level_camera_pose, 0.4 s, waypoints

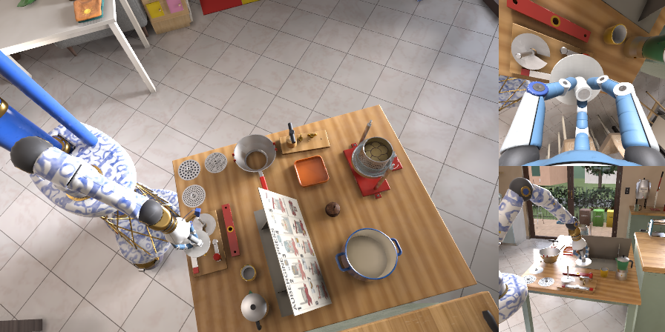R -309 1057 212, 28 95 -16, 5 -18 -98, 20, tips 0 -17 145, 14 9 145, -16 10 145. Base. Camera 1264, -10 90 42, 99 11 0
R423764303528595484505482402020t500500500i500500500m500500500 B500500500

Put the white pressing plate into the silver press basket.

R421762310528595486507483402005t500523486i473485481m529482478
